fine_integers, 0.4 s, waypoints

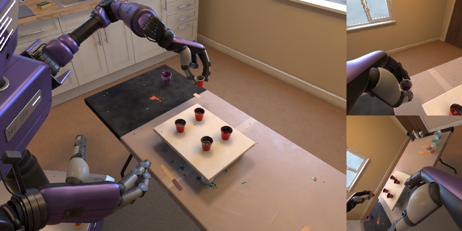R 648 -252 1059, -1 96 -26, 91 -10 -41, 168, tips 26 -19 216, 37 182 218, 7 183 219, -22 184 213, -49 181 180. L 898 367 929, 32 -35 -88, -76 -65 -1, 33, tips 26 -50 218, 41 -109 220, 11 -109 219, -18 -75 98, -39 -73 89. Camera 869 -696 1617, -7 75 -66, 100 9 -1
64807,-25190,105896,-16038,-10348,-7734,16800,2617,-1852,21618,3686,18235,21831,694,18310,21929,-2193,18381,21281,-4910,18073,18003,89801,36667,92930,26087,-11979,6700,3268,2642,-4993,21751,4141,-10887,21964,1134,-10876,21869,-1776,-7520,9820,-3862,-7292,8881

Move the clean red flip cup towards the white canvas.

64859,-25186,105851,-16054,-10342,-7746,16800,2613,-1849,21619,3689,18233,21832,691,18310,21930,-2195,18379,21282,-4911,18071,18004,88619,40268,83882,26513,-11411,6468,1774,2717,-5838,21571,4072,-10467,21861,1118,-10503,21717,-1808,-7576,9785,-3772,-7260,8870
